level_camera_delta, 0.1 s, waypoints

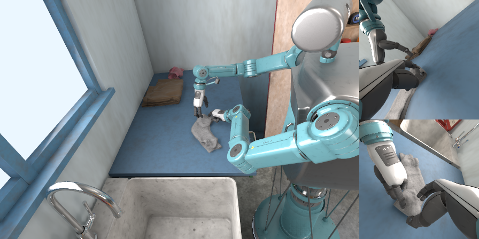R 15 706 966, 18 95 26, -54 32 -78, 57, tips 15 11 124, 21 83 125, 4 82 125. L 74 770 916, -24 94 24, 66 34 -67, 0, tips 33 -78 95, 29 -110 121, 5 -40 64. Base. Camera 1634, -11 61 79, 99 17 0

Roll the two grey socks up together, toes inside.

R500500499500500500499t500500500i500501500m500500500 L500499500t500499500i500499501m500501501 B500500500
